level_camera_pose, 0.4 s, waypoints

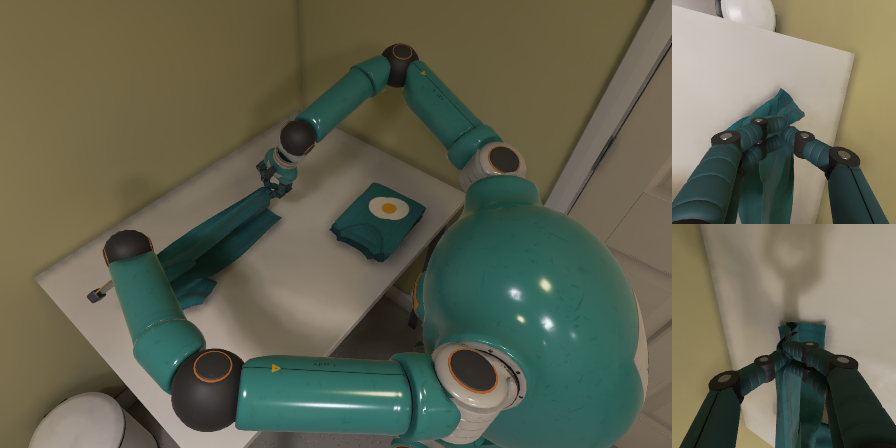R -165 739 783, -38 87 32, 67 50 -55, 0, tips 0 -6 143, 12 7 144, -12 8 145. L -425 749 497, -39 86 32, -67 -51 55, 0, tips 0 7 143, 12 -6 145, -12 -7 145. Base. Camera 1646, 0 75 66, 100 -1 0
R459685446462587532567550445000t500500500i500500500m500500500 L394687374461586532433449555000t500500500i500500500m500500500 B500500500

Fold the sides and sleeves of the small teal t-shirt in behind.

R463690442462587532567549445001t500518490i500487494m500484493 L398693371461586532433449555000t500482490i500515493m500515493
